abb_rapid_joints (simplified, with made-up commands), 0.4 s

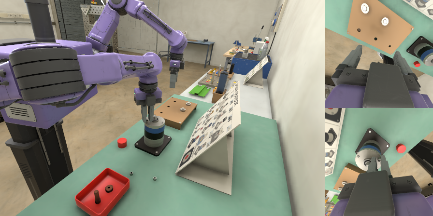R joints 110 20 77 103 78 96 -70, 426 3 139, 0 0 -100, -87 -50 0, 15. L joints 160 20 3 103 -4 -70 28, 491 310 197, 0 0 -100, 0 -100 0, 94. Torso joints 740. Base. Camera 562 -557 488, -12 88 -46, 98 17 7
T_ROB_R: MoveAbsJ [110.1,19.8,76.8,103.1,78.1,95.9,-69.6], v10, fine, tool0;
T_ROB_R: g_MoveTo 15.0;
T_ROB_L: MoveAbsJ [160.0,19.7,3.3,102.6,-3.8,-70.1,27.8], v10, fine, tool0;
T_ROB_L: g_MoveTo 94.0;
Set_torso [740.4];
Set_base [0.0,0.0,0.0];

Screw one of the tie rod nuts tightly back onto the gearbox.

T_ROB_R: MoveAbsJ [109.9,19.6,76.3,103.0,78.2,95.4,-74.3], v20, fine, tool0;
T_ROB_R: g_MoveTo 0.0;
T_ROB_L: MoveAbsJ [159.9,19.7,3.3,102.5,-3.8,-70.1,27.8], v10, fine, tool0;
Set_base [0.1,0.0,0.0];
